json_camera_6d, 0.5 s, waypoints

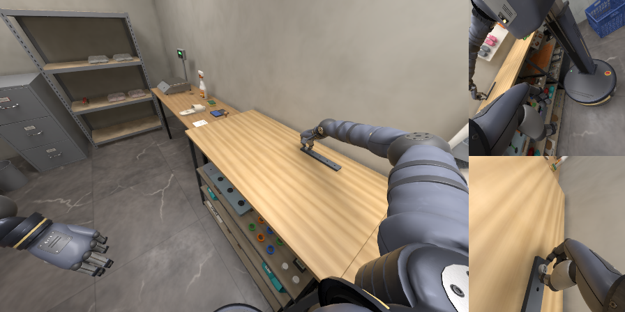R 396 -48 851, 32 64 70, -36 -60 71, 6, tips 14 32 124, 16 63 125, 6 44 72, -10 40 63, -21 39 57. L -352 270 392, 2 70 71, -97 -16 19, 39, tips 15 -20 124, 24 -74 126, 6 -74 125, -10 -40 66, -21 -39 60. Base. Head -22 40. Camera 536, 0 -77 -64
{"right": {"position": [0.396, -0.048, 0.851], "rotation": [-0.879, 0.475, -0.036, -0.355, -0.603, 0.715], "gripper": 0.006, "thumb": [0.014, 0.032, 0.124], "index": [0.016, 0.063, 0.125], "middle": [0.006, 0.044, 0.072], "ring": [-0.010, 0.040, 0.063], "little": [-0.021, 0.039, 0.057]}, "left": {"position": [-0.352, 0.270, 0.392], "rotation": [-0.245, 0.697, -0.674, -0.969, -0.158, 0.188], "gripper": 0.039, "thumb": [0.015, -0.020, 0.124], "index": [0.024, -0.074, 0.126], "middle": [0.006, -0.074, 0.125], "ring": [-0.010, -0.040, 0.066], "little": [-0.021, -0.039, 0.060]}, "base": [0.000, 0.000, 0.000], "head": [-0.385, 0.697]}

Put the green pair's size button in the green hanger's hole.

{"right": {"position": [0.396, -0.056, 0.845], "rotation": [-0.870, 0.490, -0.061, -0.380, -0.587, 0.715], "gripper": 0.000, "thumb": [0.016, 0.046, 0.121], "index": [0.017, 0.052, 0.121], "middle": [0.006, 0.044, 0.064], "ring": [-0.010, 0.041, 0.058], "little": [-0.021, 0.040, 0.053]}, "left": {"position": [-0.351, 0.270, 0.393], "rotation": [-0.245, 0.697, -0.674, -0.969, -0.158, 0.188], "gripper": 0.039, "thumb": [0.015, -0.020, 0.124], "index": [0.024, -0.074, 0.125], "middle": [0.006, -0.074, 0.125], "ring": [-0.010, -0.041, 0.066], "little": [-0.021, -0.039, 0.059]}, "base": [0.000, 0.000, 0.000], "head": [-0.384, 0.697]}
